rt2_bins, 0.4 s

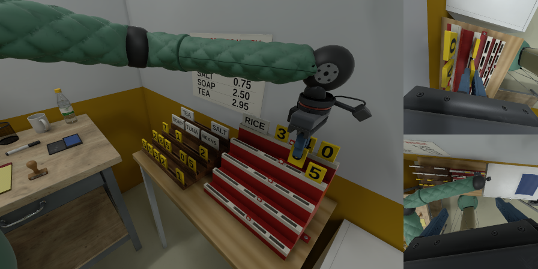R 654 -231 677, 0 0 -100, 0 -100 0, 110. L 653 -275 179, 0 1 -100, -95 30 0, 7. Camera 199 -256 474, 72 45 -53, 51 -86 -3

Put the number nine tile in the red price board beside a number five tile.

0 128 129 128 128 128 128 0 128 128 120 128 128 128 255
